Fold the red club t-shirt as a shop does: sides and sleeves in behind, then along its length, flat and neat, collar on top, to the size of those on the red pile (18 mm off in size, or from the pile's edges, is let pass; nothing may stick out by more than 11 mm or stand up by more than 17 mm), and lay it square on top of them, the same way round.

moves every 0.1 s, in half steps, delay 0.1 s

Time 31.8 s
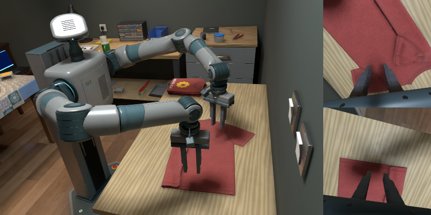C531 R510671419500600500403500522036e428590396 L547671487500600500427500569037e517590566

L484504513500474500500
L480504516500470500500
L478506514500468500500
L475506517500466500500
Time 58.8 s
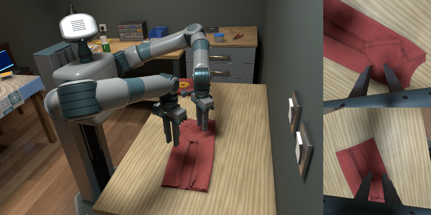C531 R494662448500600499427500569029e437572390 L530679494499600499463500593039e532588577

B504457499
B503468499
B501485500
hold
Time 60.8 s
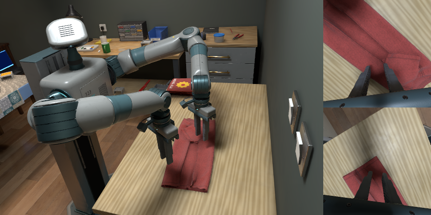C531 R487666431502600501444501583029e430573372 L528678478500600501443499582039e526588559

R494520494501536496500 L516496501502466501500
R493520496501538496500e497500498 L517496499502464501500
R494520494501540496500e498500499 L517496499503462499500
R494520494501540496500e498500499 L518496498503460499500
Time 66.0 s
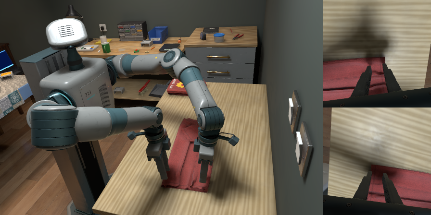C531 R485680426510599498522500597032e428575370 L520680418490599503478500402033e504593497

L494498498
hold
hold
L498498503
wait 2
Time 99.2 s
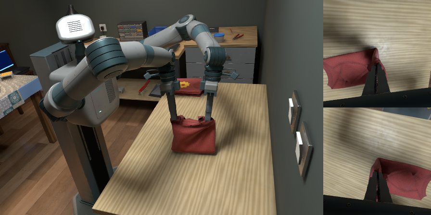C531 R499650481506598480522518596004e454555425 L534650473486598486478483404004e525574566

B491547499
B493536500
B495523500
hold
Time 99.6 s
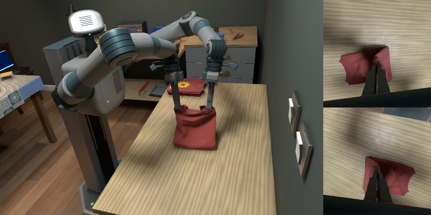C531 R503650501506598480522518596004e458555445 L538650494486598485478482404004e529574585

hold
hold
hold
hold
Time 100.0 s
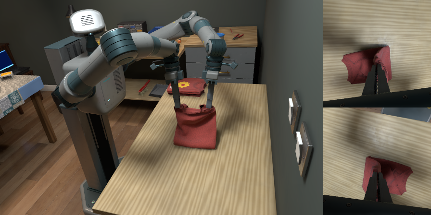C531 R503650502506598481522518596004e458555447 L538650494486598486478483404004e529574587

hold
hold
hold
hold
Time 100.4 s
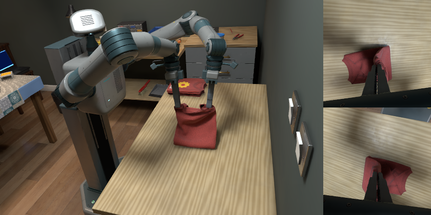C531 R504650503506598480522518596004e458555447 L538650495486598486478483404004e530574588

hold
hold
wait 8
R501504510 L501502510
R502508518497500501500 L502508518497500501500
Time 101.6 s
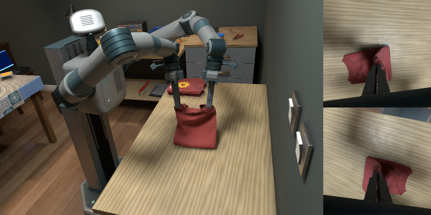C531 R503650503506598480522518596004e458555447 L538650495486598486478483404004e530574588

R506514528494500501500 L504514527494500501500
R507518533 L508518532
R509522537493500500500 L508522534492500502500
R508524539493500500500 L509524537492500502500
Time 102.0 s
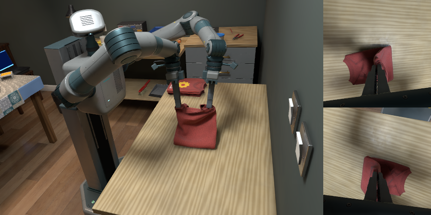C531 R504652506505598479522520595004e461556451 L539652498485598484478481404004e531575592

R508528542492500502500 L508528539492500502500
R507530543492500502500 L508532542492500502500
R509534544492500502500 L508536542492500502500
R509538544492500502500 L508538542492500502500
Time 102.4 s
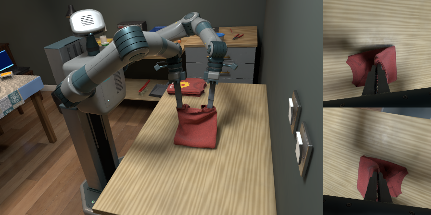C531 R506656512504597474522524595004e467558460 L541656504485597480478477405004e533579600

R509540544492500502500 L508540542490500501500
R508542542490500501500 L508542542490500501500
R508544542490500501500 L509544540489500502500
R508546539490500501500 L507544536491500503500
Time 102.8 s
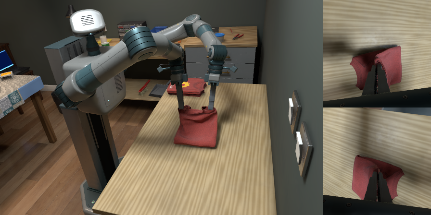C531 R508663519503595470522529593004e473561470 L543663511484595475478472407004e535584609

R507546536490498501500 L508546534491500503500
R507546533492498502500 L505548532492500502500
R506548530493500500500 L504548529490500501500
R504546529493500500500 L504546527490498501500
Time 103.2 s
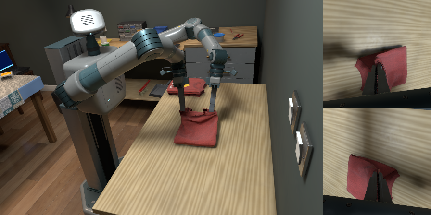C531 R510670525502593465521534592004e478566480 L545670516482594470478467408004e536590617

R502544526493500500500 L505544525492500502500
R502542523492500502500 L503542521492500502500
R502540518493500500500 L502540518492500502500e501528524
R501538517493500500500e519542532 L502538516e500528522
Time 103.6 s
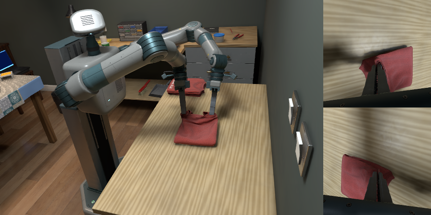C531 R511678529501592461521538590004e482572488 L546678521481592466479462410004e537596624

R500534514e520548520 L500534514494500501500e499526519
R499528512494500501500e519548515 L499528512494500501500
R500520507e514538507
L498510503
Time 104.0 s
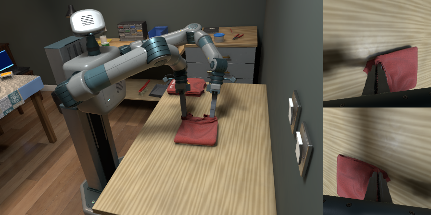C531 R512684532501591458521541589004e485578492 L547684523480591462479459411004e537599627

hold
hold
hold
hold
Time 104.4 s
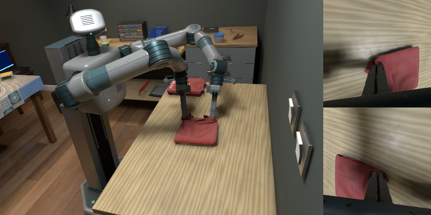C531 R512685532500590457521542588004e486581493 L546685524480590461479458412004e537600628

R499500502508500498510 L499498502508500498510
R498500503515500496511 L499500504515500496511
R499500504522500496500 L499500504521500494500
R499500504525500495504 L498500503525500495505
R498500506525500495500 L498500506525500495500
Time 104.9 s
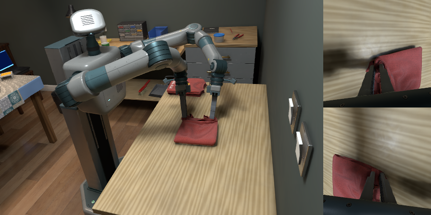C531 R512685533502592462521537591015e486580489 L547685524482592467479463409015e537598625

R500500507525500495505 L500498507525500495504
R499500509525500495500 L501500510525500495500
R499500509526500493504 L499498509526500493505
R497500508526500493500 L499498509526500493500
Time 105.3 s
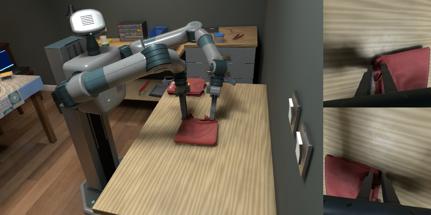C531 R512686534505597475522524595024e485580480 L547686525484597479478476405024e537594618

R499500509525500495500 L500498507525500495500
R499500512 L499498512519500496500
R502498518511500498500 L502500518
R502500523 L502500523
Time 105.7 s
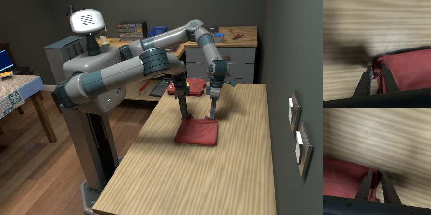C531 R512686535508599487523511597028e483581472 L547686527487599492478489403029e537590610

R503500524 L502500526
R503500524 L503498524
R502500523 L502498523
R502500523 L502500523
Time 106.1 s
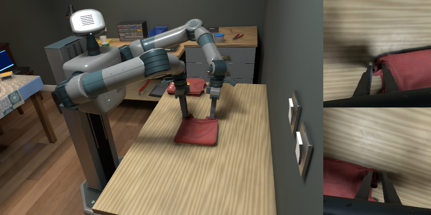C531 R513686539508599489523508597028e484582473 L548686531488599494477491403029e537590612

R502500523 L503500524
R503500524 L503500524
R503500524 L503500524
R503500524 L502500523
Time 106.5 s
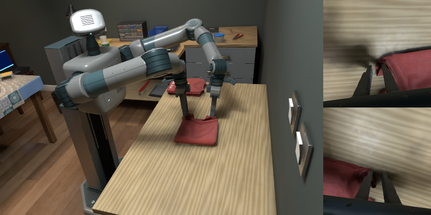C531 R514686543508599489523509597028e485583477 L549686534488599494477492403029e536590615

R503498521 L502498523
R501490517 L501490517
R499480509503500499500 L499480509503500499500
R499468504506500499500 L498468503504500498500
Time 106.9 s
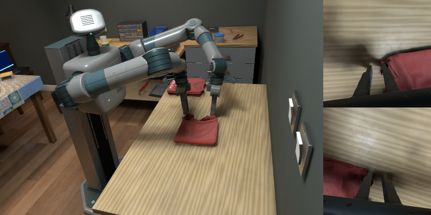C531 R515686546508599489523509597028e486584480 L550686538488599494477492403029e536590619

R498460499507500497500 L498460499507500497500
R497456498508500498500 L498454499508500498500
R496452499508500498500 L498452499508500498500
R498452499 L498452499508500498500e493470481
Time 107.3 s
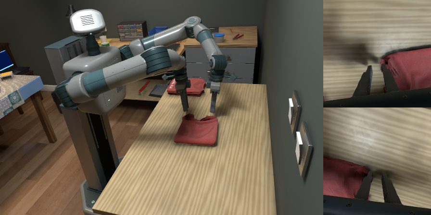C531 R515681547509599492523505597028e484581478 L550681538489599497477494403029e535587618

R498454499506500499500 L497452498e493470481
R498458499506500499500 L496458499506500499500
R498464499506500499500 L497464501506500499500
R498476499 L498476499
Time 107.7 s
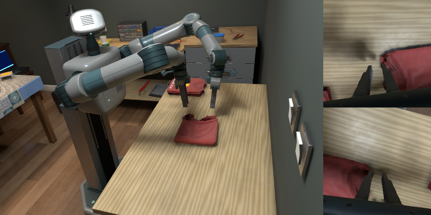C531 R515674547510599496523502597028e483578474 L550674538489599500477498403029e534582616

hold
hold
hold
hold
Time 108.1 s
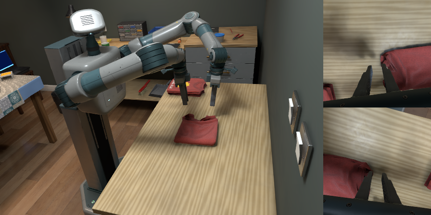C531 R515671547510599497523500597028e482577473 L550671538490599502477500403029e533580615

R494496484
R489496469
R485496454
R483498443500500500503e482492447
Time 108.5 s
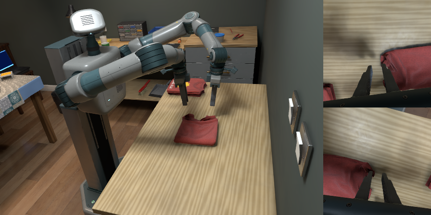C531 R515671545510599497523500597028e481576471 L550671538490599502477500403029e533580615

R480498436
R478498428 L497496501500498500503
R477498422 L497496501501492498500
R476498417 L498498499501486498500
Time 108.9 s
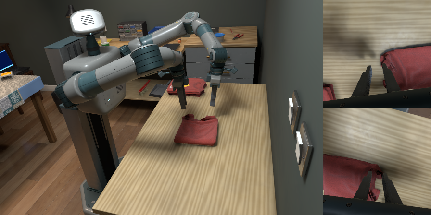C531 R512671535510599497523500597031e478575463 L550671538490599502478500402032e533580615

R475496411 L497498498501480498500
R474496406500500500503 L497498498501476498506
R473496403 L496496495501472498500
R472498402500500500503 L494496491501468498504
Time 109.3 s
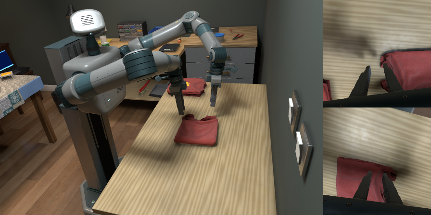C531 R508671521510599498523500597034e472574450 L550671538490600501488500401038e533580615

R471498399e445502413 L493494486502464497500
R471496399e441502415 L491494482502462497505
R472496402e439502419 L487494477502460497500
R470496404e438508420 L482496476501458498505
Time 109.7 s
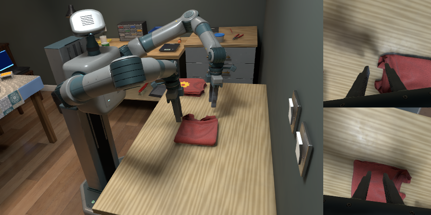C531 R504671505511599498523500597035e463574437 L549671536491600501508501400047e533578614

R474498406e437510425 L478496471501458498500
R474498409500500500503e437512429 L475498469502456497506
R475498414 L470498466502454497500
R477498420 L466500465502452497505
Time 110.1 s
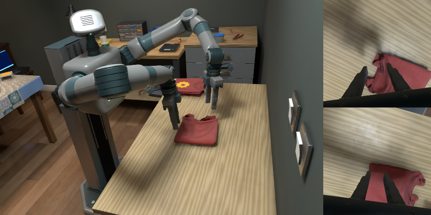C531 R499670491511599498523499597038e453575424 L546671532493600500531502405058e532575611

R479496426 L462502463502452497500
R482496433 L461504462502452497506
R482498440 L458504462502452497500e488474449
R484498448 L456506461501452498505
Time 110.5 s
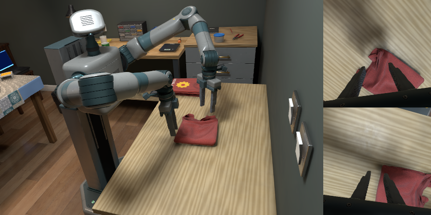C531 R496670479511599498523499597038e443577415 L540671526495600499554502416069e530572605

R489498466 L455508463501452498500
L457508464501452498505
R496498495 L459510468502454497500
L463510473502456497504
